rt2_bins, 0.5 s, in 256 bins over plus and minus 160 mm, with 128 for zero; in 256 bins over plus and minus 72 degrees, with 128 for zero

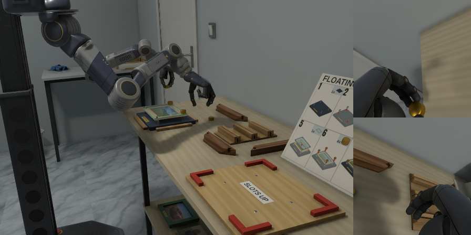R 589 -178 114, 0 -1 -100, 92 -40 0, 40, tips 15 19 125, 23 74 125, 6 74 125, -10 41 65, -21 39 60. L 576 278 113, 0 -1 -100, -92 -39 0, 18, tips 15 -30 124, 24 -64 125, 6 -64 125, -10 -43 56, -22 -42 51. Base. Camera 82 -1459 463, 28 92 -28, 95 -31 -5

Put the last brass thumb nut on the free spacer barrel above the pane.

0 129 126 127 128 128 128 150 128 128 128 128 128 128 128 128 128 128 128 128 128 128 128 129 126 128 128 128 128 246 128 128 128 128 128 128 128 128 128 128 128 128 128 128 128 121 135 131
